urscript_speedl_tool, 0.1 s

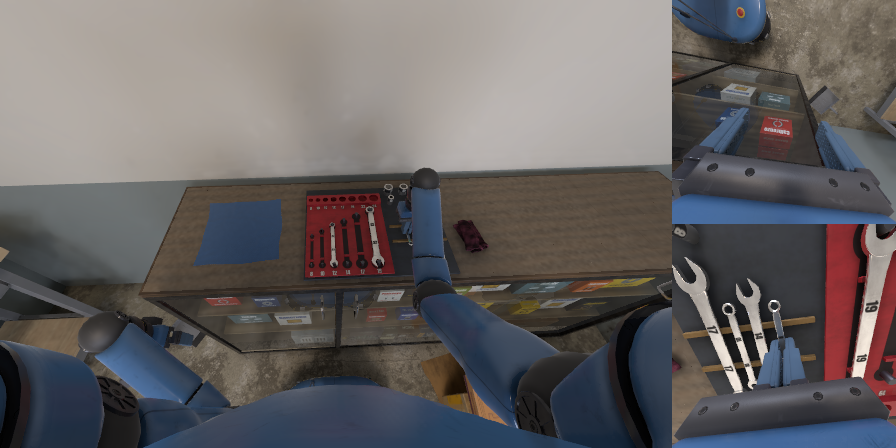R 246 696 505, 0 100 0, -99 0 -10, 7. L -461 740 152, -1 99 12, -100 0 -4, 94. Base. Camera 1743, 0 80 60, 100 0 0

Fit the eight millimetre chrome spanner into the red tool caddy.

speedl(in_tool([-0.008, 0.163, -0.018, 0.00, -0.01, -1.49]), a=5) # right
rq_move(254) # right
speedl(in_tool([0.000, 0.000, 0.000, 0.00, 0.00, 0.00]), a=5) # left
rq_move(0) # left
set_base([0.000, 0.000, 0.00])
